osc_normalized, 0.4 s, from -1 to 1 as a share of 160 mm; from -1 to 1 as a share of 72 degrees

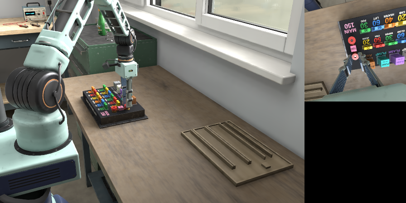R 411 383 84, 0 0 -100, -7 100 0, 24. Base. Camera -15 -785 645, 39 82 -41, 91 -42 0

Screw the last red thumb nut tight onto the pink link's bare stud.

[0.000, 0.000, 0.000, 0.000, 0.000, -0.173, 1.00, 0.000, 0.000, 0.000]
